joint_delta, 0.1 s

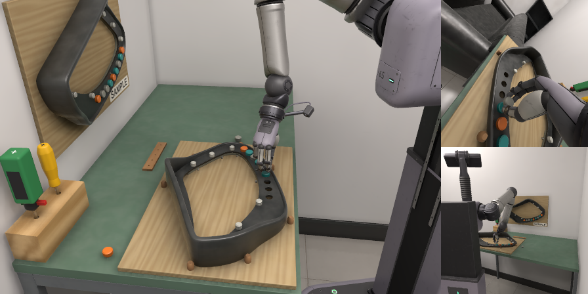R joints 123 20 6 131 -43 28 -31, 352 -81 61, 0 0 -100, 55 83 0, 15, tips 13 25 104, 20 52 106, 5 52 105, -8 36 47. Torso joints 805. Base. Camera 571 729 583, -11 -87 -49, -99 13 -1

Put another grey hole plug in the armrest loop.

R459441531480573540499486t501509497i499494498m499497499r500500501 B500500500
